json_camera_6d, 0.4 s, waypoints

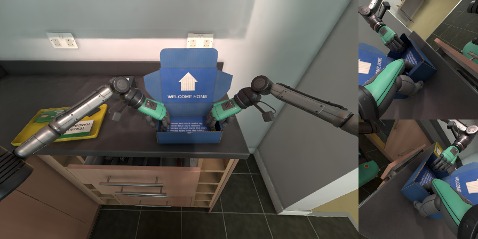R 153 35 580, -1 62 79, -99 7 -7, 3, tips 15 40 122, 19 59 124, 4 58 123, -12 58 120, -28 60 109. L -82 34 581, 2 62 78, -99 -6 8, 3, tips 17 -41 122, 22 -60 123, 5 -58 124, -12 -57 121, -28 -59 109. Base. Head 2 40. Camera 454, 0 -72 -69
{"right": {"position": [0.153, 0.035, 0.580], "rotation": [0.100, 0.782, -0.615, -0.995, 0.070, -0.074], "gripper": 0.003, "thumb": [0.015, 0.040, 0.122], "index": [0.019, 0.059, 0.124], "middle": [0.004, 0.058, 0.123], "ring": [-0.012, 0.058, 0.120], "little": [-0.028, 0.060, 0.109]}, "left": {"position": [-0.082, 0.034, 0.581], "rotation": [-0.100, 0.782, -0.615, -0.995, -0.065, 0.080], "gripper": 0.003, "thumb": [0.017, -0.041, 0.122], "index": [0.022, -0.060, 0.123], "middle": [0.005, -0.058, 0.124], "ring": [-0.012, -0.057, 0.121], "little": [-0.028, -0.059, 0.109]}, "base": [0.000, 0.000, 0.000], "head": [0.037, 0.702]}

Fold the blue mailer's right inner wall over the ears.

{"right": {"position": [0.141, 0.033, 0.565], "rotation": [0.084, 0.780, -0.621, -0.996, 0.058, -0.061], "gripper": 0.000, "thumb": [0.019, 0.069, 0.107], "index": [0.020, 0.042, 0.117], "middle": [0.005, 0.050, 0.120], "ring": [-0.012, 0.057, 0.120], "little": [-0.028, 0.060, 0.109]}, "left": {"position": [-0.094, 0.030, 0.572], "rotation": [-0.117, 0.776, -0.620, -0.993, -0.080, 0.087], "gripper": 0.000, "thumb": [0.019, -0.066, 0.110], "index": [0.021, -0.043, 0.116], "middle": [0.005, -0.048, 0.119], "ring": [-0.012, -0.052, 0.118], "little": [-0.028, -0.059, 0.109]}, "base": [0.000, 0.000, 0.000], "head": [0.036, 0.701]}
